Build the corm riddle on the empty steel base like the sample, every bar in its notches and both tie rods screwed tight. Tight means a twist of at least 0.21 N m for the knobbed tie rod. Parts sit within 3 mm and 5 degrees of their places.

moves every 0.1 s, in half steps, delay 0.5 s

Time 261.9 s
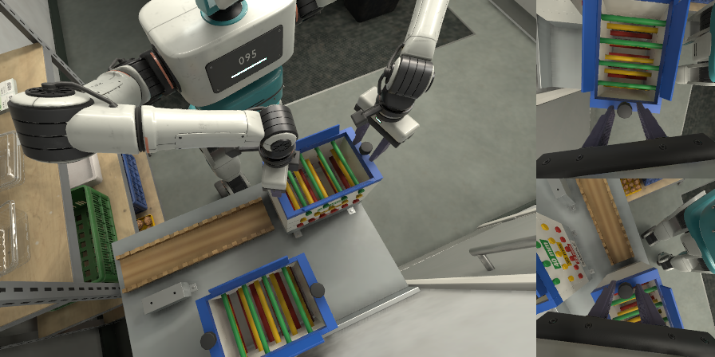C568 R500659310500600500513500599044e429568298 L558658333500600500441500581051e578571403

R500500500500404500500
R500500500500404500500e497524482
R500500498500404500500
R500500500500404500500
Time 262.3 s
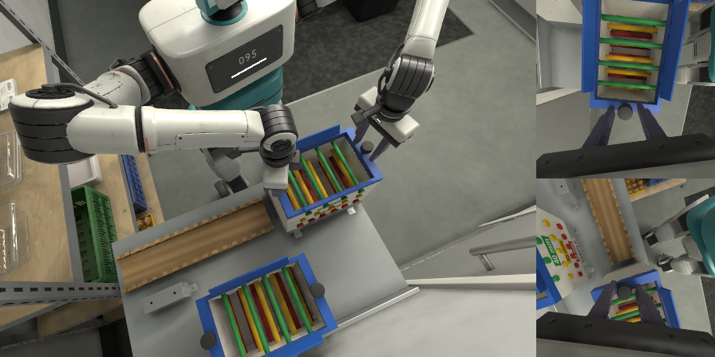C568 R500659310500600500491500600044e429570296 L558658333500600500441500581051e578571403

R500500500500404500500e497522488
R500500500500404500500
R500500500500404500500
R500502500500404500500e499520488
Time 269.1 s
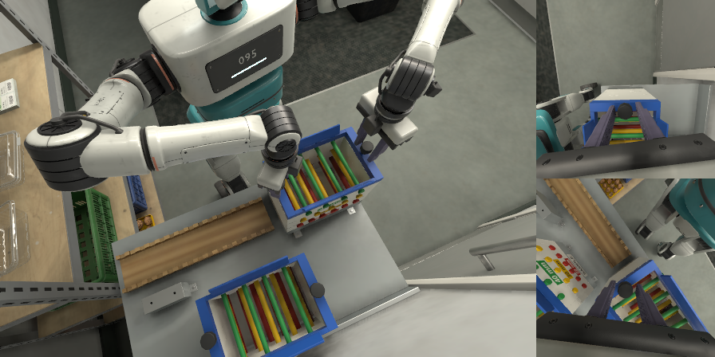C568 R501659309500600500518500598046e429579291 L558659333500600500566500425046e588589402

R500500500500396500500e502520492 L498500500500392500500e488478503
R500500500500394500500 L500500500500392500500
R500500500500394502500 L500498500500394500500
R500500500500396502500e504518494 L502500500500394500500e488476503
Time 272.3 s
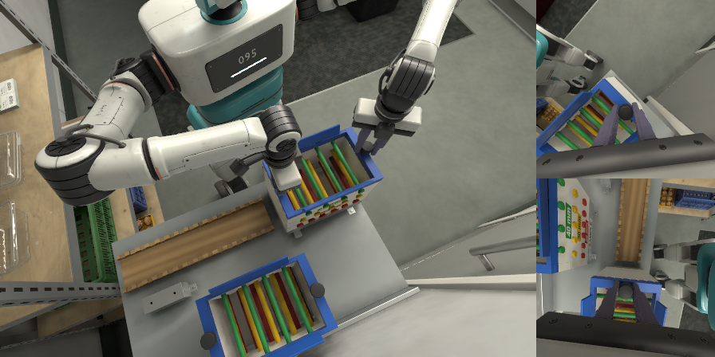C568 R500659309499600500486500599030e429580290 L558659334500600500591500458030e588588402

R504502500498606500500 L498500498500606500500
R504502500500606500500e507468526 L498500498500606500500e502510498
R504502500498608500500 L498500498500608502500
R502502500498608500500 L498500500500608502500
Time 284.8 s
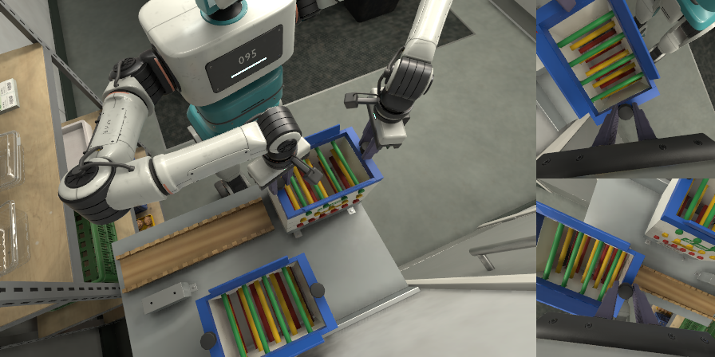C568 R501659309500600500410500457030e429592285 L558659333500600500515500599030e584579403

R504502504502608498500e499476510 L500500498500608500500e504514496
R504502504502608498500 L500500498500610500500
R504502504500608498500 L500500498500610500500
R504502504500608498500 L500500498500610500500
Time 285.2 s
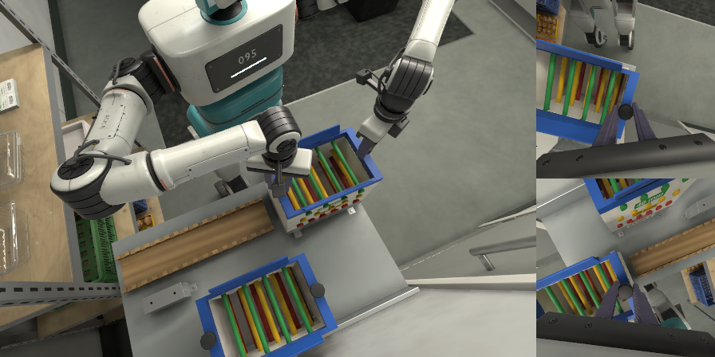C568 R500659309500600500404500527030e429589286 L558659333500600500576500565030e586583403

R506502502500608498500e501472514 L500500498500608500500e504514498
R506502502500608498500 L500500498500608500500
R506502502498608498500 L500500498500610500500
R506502500498608498500 L500500498500610500500
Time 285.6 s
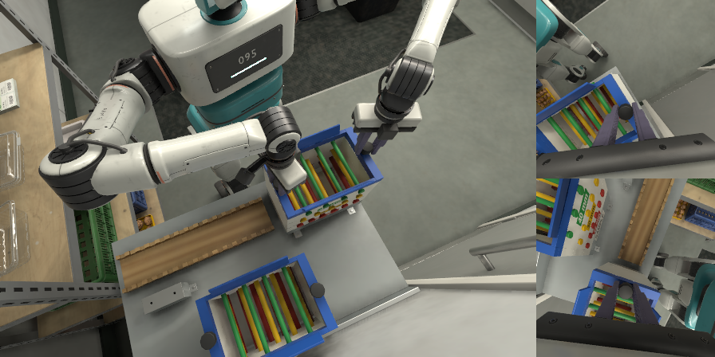C568 R500659309499600500463500593030e429583288 L558659333500600500598500478030e588588402

R504502500498608500500e505468520 L500500498500608500500e504510498
R504502500498608500500 L500500498500608500500
R504502500498608500500 L500500498500608500500
R504502500498608500500 L500500498500608500500
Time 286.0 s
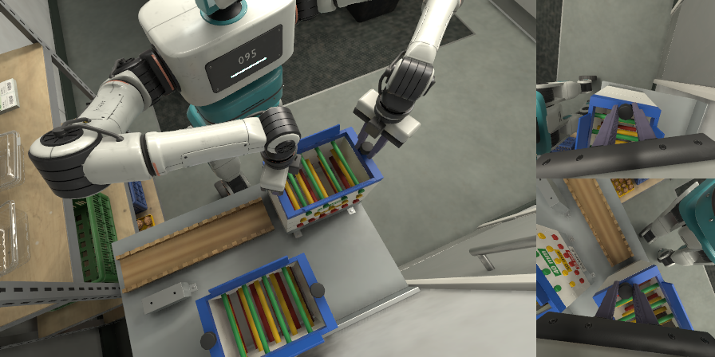C568 R500659309500600501542500591030e429577291 L558659333500600500551500414030e589591402

R504502500500608500500e510466530 L500500498500608500500e502510500
R502502500500608500500 L500500498500608500500
R502502500500608500500 L500500498500608500500
R502502500500608500500 L500500498500608500500
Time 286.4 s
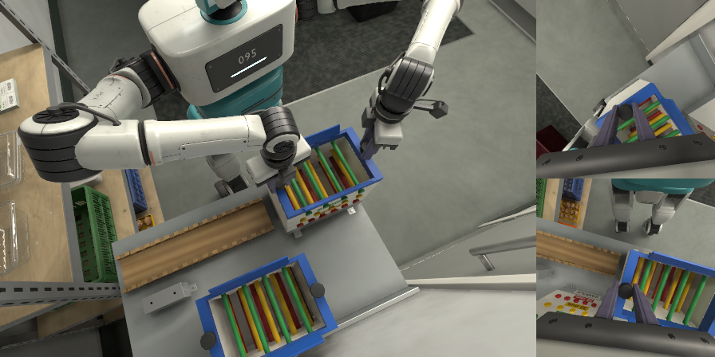C568 R500659310500600500595500531030e429571295 L558659333500600500472500404030e590594401

R500502500500600502500 L500500498500600500500e502508498
R500502500500560502500 L500500500500562500500
R500502500500520500500
hold
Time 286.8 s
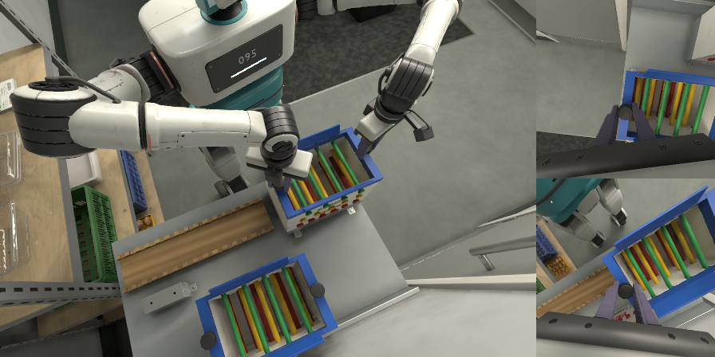C568 R501659309500600500587500451030e431564302 L558659333500600500410500456030e591597401

hold
R500502500500506500516 L500500498500506500516
R500502500500512500500 L500500498500512500500
R500502500500510500500 L500500498500512500500
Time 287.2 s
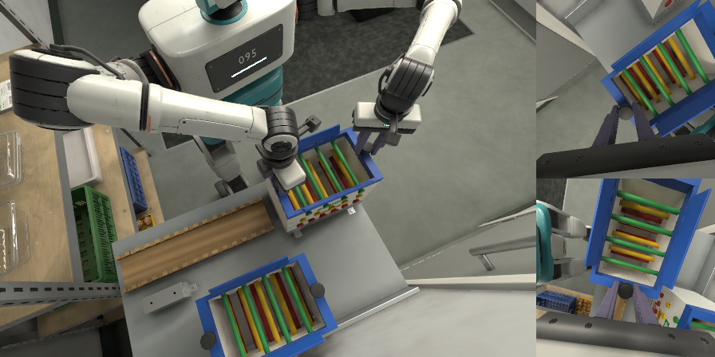C568 R501659309500600500547500412030e433560306 L558659333500600500401500511030e591598400

R500502500500498500500 L500500498500500500500
R500500500500458500500 L500500500500458500500
R500500500500416500500 L500500502500416500500
R500500500500398500500 L500500500500400500500e498486506
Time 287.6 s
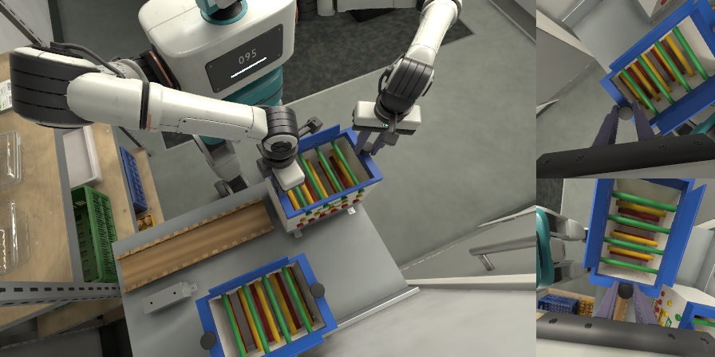C568 R501659309500600500543500410030e433559307 L558659333500600500401500516030e591599400

R500500500500394500500 L500500500500398500500
R500500500500394500500 L500498500500396500500
R500500498500396500500e495526476 L500500500500396500500
R500500498500396500500 L500500500500396500500
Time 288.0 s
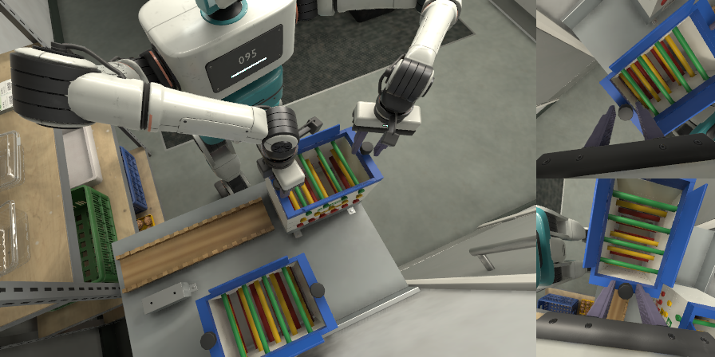C568 R501660310500600500560500420046e432562303 L558659333500600500400500496046e591598400

R500500500500396500500 L500500500500396500500e496484504
R500500500500396500500 L500500500500396500500
R500500500500396500500 L500500500498396500500
R500500500500396500500e497524484 L500500500498396500500e496484506
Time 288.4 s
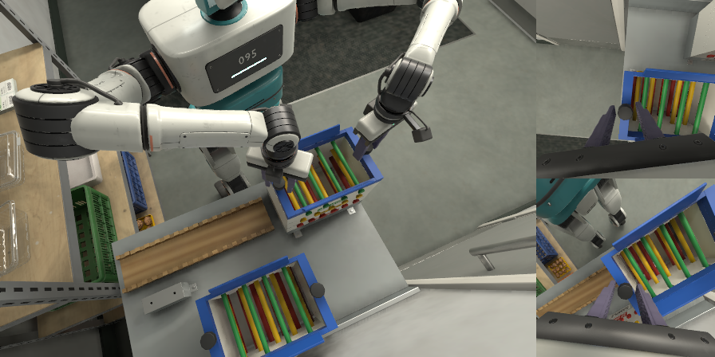C568 R501660310500600500599500488046e430569297 L558659333500600500433500426046e590595401

R500500500500394500500 L500500500500396502500
R500500500500394500500 L500500500500396502500
R500502500500396500500e501524488 L500500500500396500500
R500502500500396500500 L500500500500396500500e492480502
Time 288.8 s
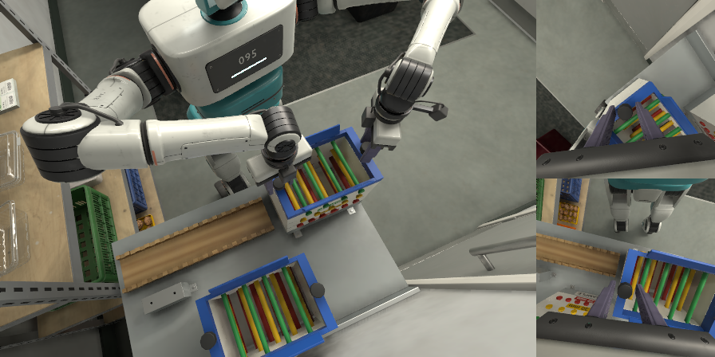C568 R501659309500600500578500563046e429576292 L558659333501600500506500400046e589593401

R500500502500394500500 L500500500500396500500
R500500500500394502500 L500500500500396500500
R500500500500396502500e504518492 L500500500500396500500
R502500500500396500500 L500500500500396500500
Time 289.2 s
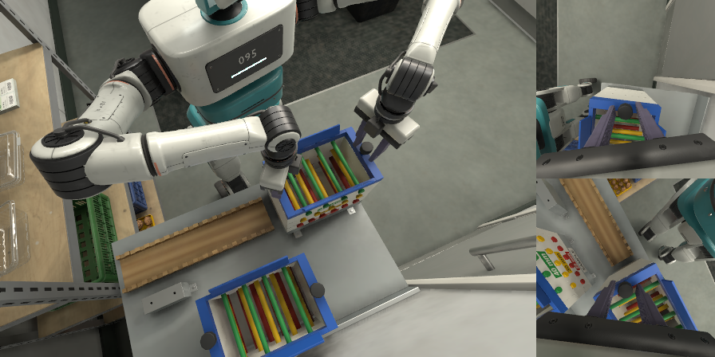C568 R501660309500600500508500600046e429581289 L558659333500600500576500435046e588589402

R500500500500396500500 L500500500500396500500e490478503
R500500500502396500500 L500500500500396500500
R500500500500394500500e502516494 L500498500500396500474
R500500500500394500500 L500500500500396500500
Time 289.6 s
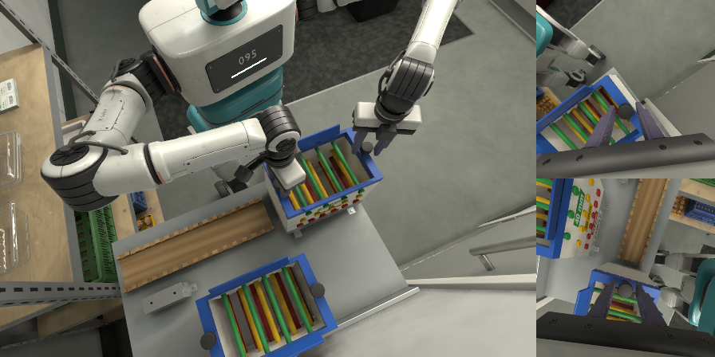C568 R501660309500600500433500574046e429587287 L558659333500600500600500510046e587586402

R500500500500396502500 L500500500500402500500
R500500498500396500500 L500500500500438500500
R500502500500394500474e500512496 L498500498500482500500
R500500500500394500500 L498500498500536500500
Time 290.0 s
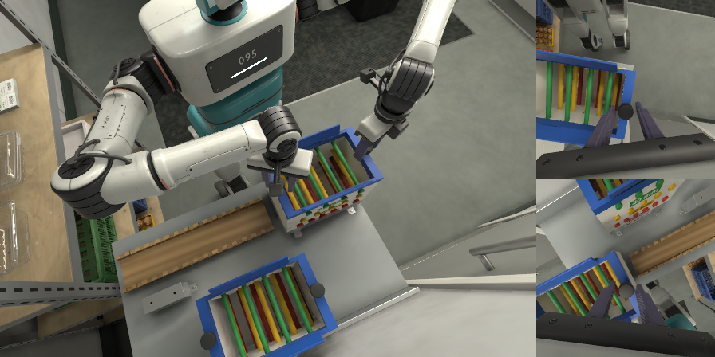C568 R501659309501600500400501503046e429591285 L558659333500600500562500578046e585581403

R500500500498402500500 L498500498500582500500
R500500500500438500500 L498500498500602500500e508516500
R498500500500482500500 L498500500500606500500
R500500502500538500500 L498500500500606500500
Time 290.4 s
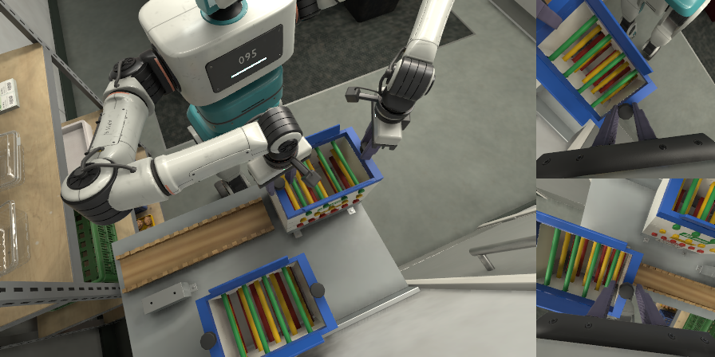C568 R501659309500600500429501430046e430595284 L558659333500600500510500600030e584579403

R500500502500582500500e498484504 L500500500500606500500
R500500502500600500500 L500500500500606500500
R500500502500604500500 L500500500500604500500e506514498
R500500504500606500500 L500500500500604500500
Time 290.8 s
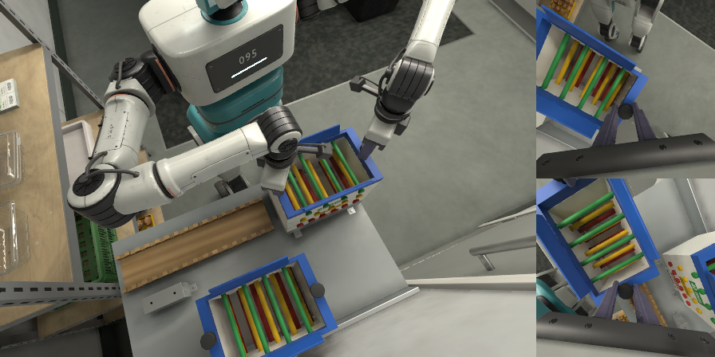C568 R501659309500600500479500402030e430597283 L558659333500600500564500577030e585582403

R500500504500606500500e498478506 L500500500500604500500
R500500504500604500500 L500500500500602500500
R502500504500604500500 L500498500500602500500
R502500504500604500500e500478508 L500498500500604500500e504512500
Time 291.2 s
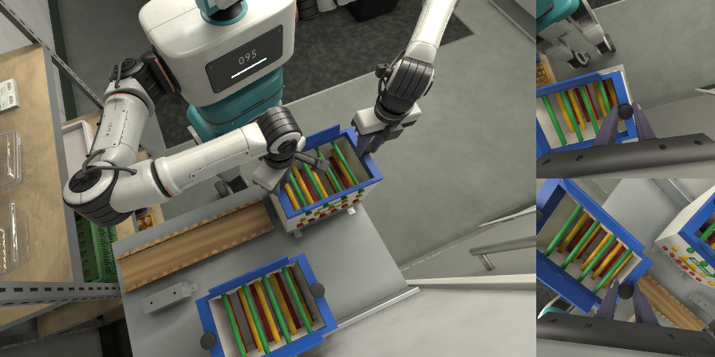C568 R501659309500600500427500431030e430594284 L558659333500600500600500507030e587587402

R502500504500606500500 L502500500500604500500
R504500504500606498500 L502498500500604500500
R504500504500604498500e499478510 L502498498500602500500e502510498
R504500504500604498500 L502498498500604500500
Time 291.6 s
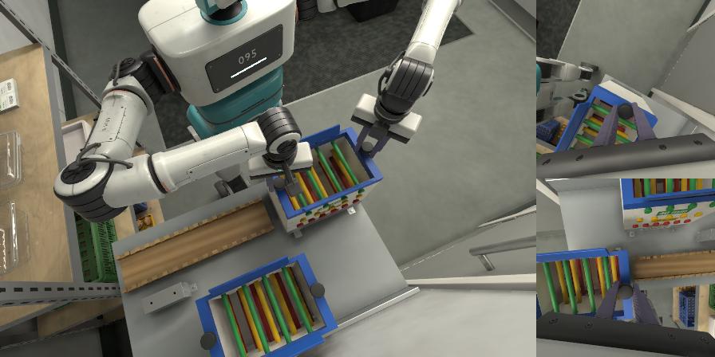C568 R501660309500600500400500505030e429590285 L558660333500600500575500434030e589591402

R504500504500604498500 L502498498500604500500
R506500504500604498500e501472512 L502498498500606500500
R506500502500606498500 L500500498500608500500
R506500502498606498500 L500500498498606500500
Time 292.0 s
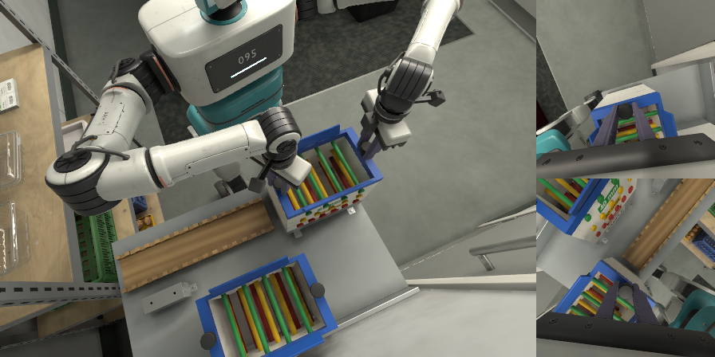C568 R500660309499600500434500575030e429585287 L558660333500600500506500400030e590593402

R506500502498604498500 L500500498498606500500e502510500
R506500500498604498500e503470520 L500500500500608500500
R506500500498606500500 L500502502500600500500
R504500500498608500500 L500502500500562500500
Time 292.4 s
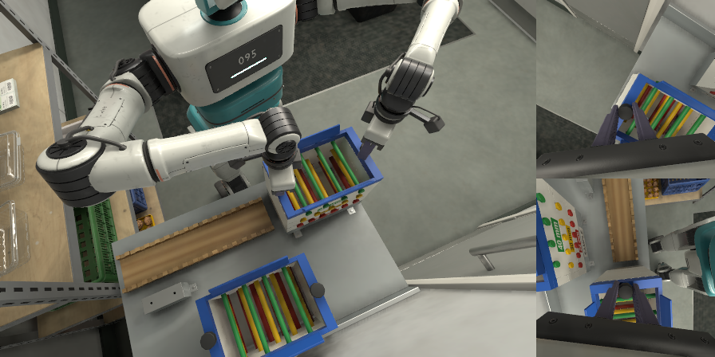C568 R500660309499600500507500600030e429580290 L558659333500600500433500425031e590596401

R504500500498608500500 L500502500502524500500
R504500500500608500500e505466526
R502500502500608500500
R502500500500610500500
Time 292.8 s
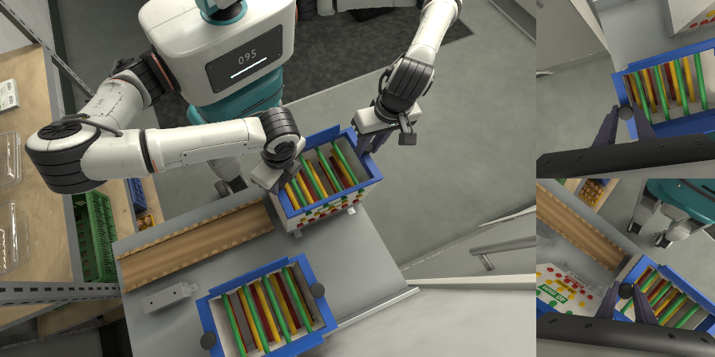C568 R500660310500600501576500565030e429575293 L558659333500600500400500494031e591599401

R502500500500610500500
R500500498500608500500
R500500500500600500500
R500500500500562500500
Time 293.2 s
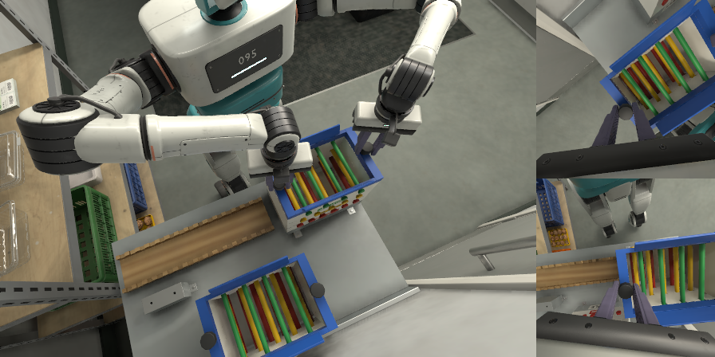C568 R501660309500600500600500492031e431568298 L558659333500600500401500512030e591599400

R500500500500524500500
hold
hold
R500500500500510500500 L500502500500510500500
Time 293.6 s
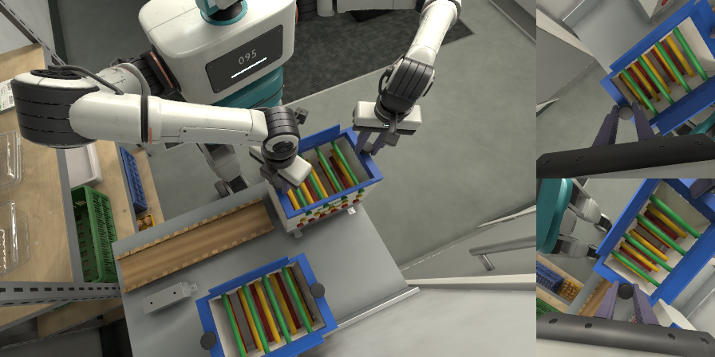C568 R501660309500600500563500423031e432562304 L558659333500600500401500512030e591599400

R500500500500516500500 L500502500500516500500
R498500500500512500500
L500502500500506500500
hold
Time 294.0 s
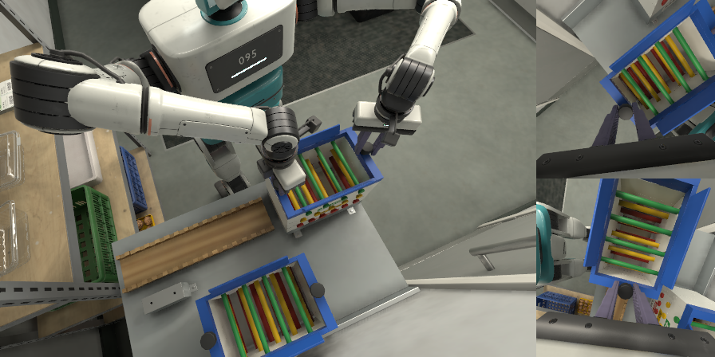C568 R501660309500600500548500413030e432561305 L558659333500600500401500513030e591599400

hold
R498502500500504502516 L500502500500502500516
hold
hold
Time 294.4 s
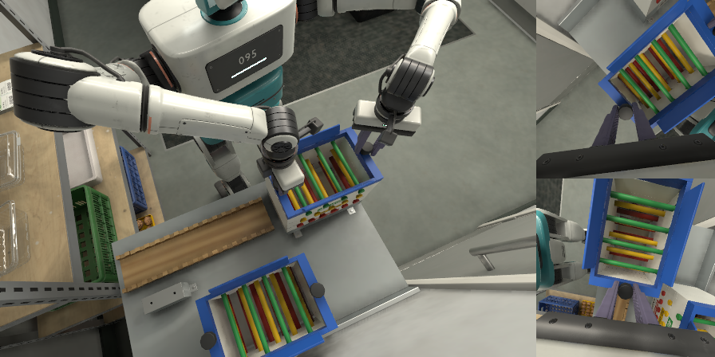C568 R501660309501600500543500410030e432561305 L558659333500600500402500518030e591599400

hold
hold
R502498500
hold
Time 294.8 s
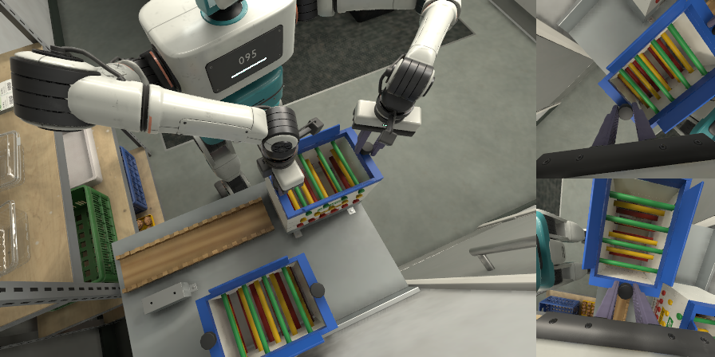C568 R501660309500600500542500409032e433561306 L558659333500600500402500519030e591599400

hold
hold
R500462500 L500462500
R500424500 L500424500e490460501
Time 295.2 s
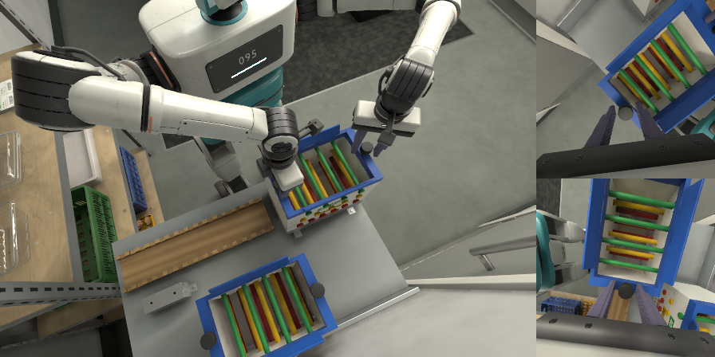C568 R501660309500600500541500409046e433561306 L558660333500600500402500520046e591600400

R500406500 L498406502
R500410502 L498408502
R500434500 L500434500
R500460500 L500460498
R500480500 L500480498
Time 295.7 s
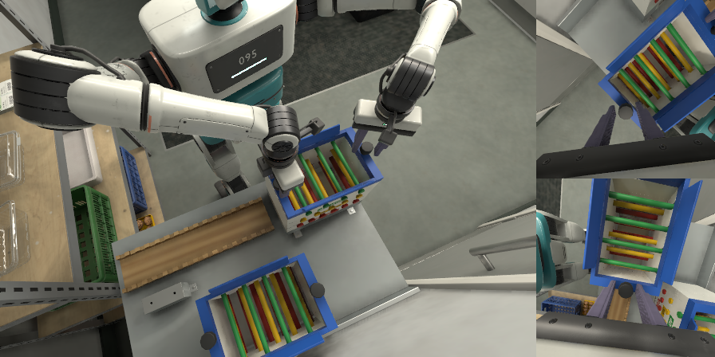C568 R501654309500600500541500409046e430558307 L558654333500600500402500519046e590595400

R500490500 L500490500
R500496500
L500498500
hold
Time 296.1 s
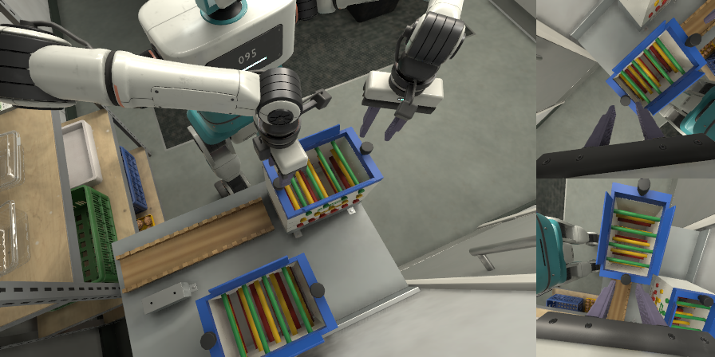C568 R501637309500600500541500409046e427555310 L558637333500600500402500520046e587589399

hold
hold
hold
hold
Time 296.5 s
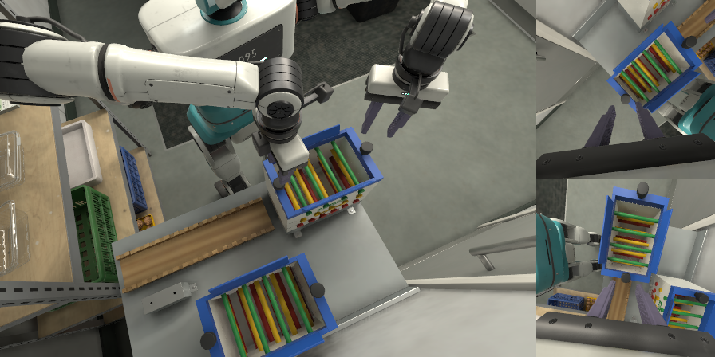C568 R501635310500600500541500409046e427555311 L558634333500600500402500520046e587588399

hold
R500502498
hold
R500500500
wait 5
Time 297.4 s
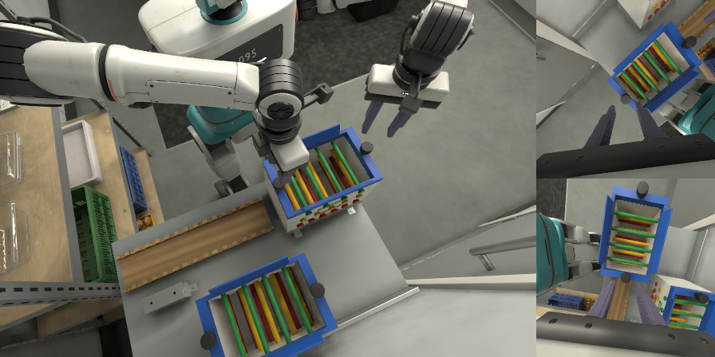C568 R501635309500600500541500409046e427555311 L558634333500600500402500520046e587588399

hold
hold
hold
hold
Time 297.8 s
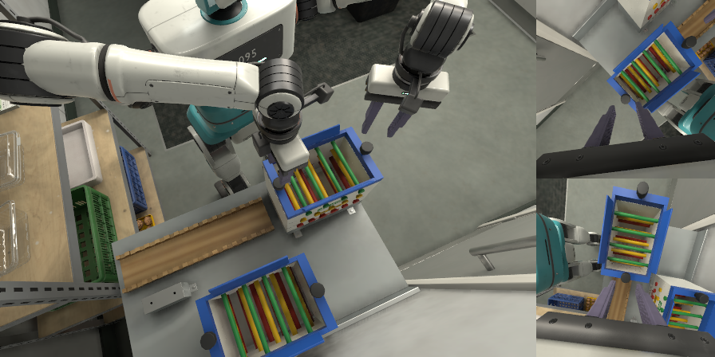C568 R501635309500600500541500409046e427555311 L558634333500600500402500520046e587588399

hold
hold
hold
hold
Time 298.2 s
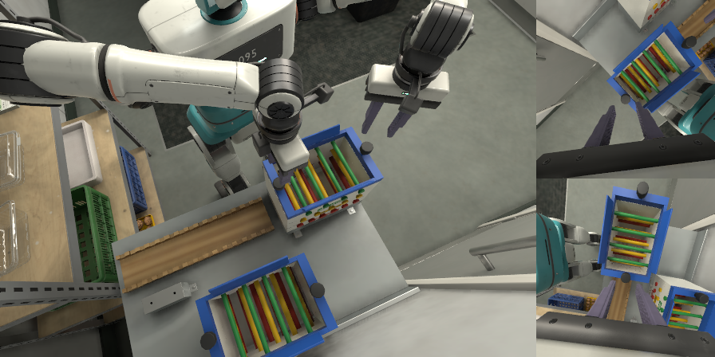C568 R501635309500600500541500409046e427555311 L558634333500600500402500520046e587588399

done
